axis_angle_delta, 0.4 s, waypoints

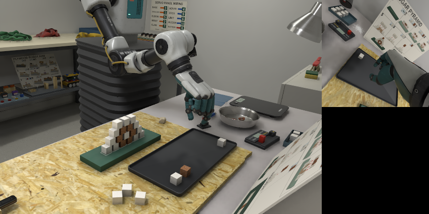R 634 -211 105, -1 0 -100, 99 17 -1, 14, tips 15 27 124, 15 68 126, 6 43 72, -10 40 66, -22 39 59. Base. Camera 1059 -803 399, -65 67 -35, 70 71 6

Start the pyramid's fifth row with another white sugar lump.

position: 5.1 6.4 -3.8; rotation: -0.02 -0.70 0.71 0.6; gripper: 1.4; thumb: 0.0 0.0 0.0; index: 0.0 0.0 0.0; middle: 0.0 0.0 0.1; ring: 0.0 0.0 0.0; little: 0.0 0.0 0.0
base: 0.0 0.0 0.0
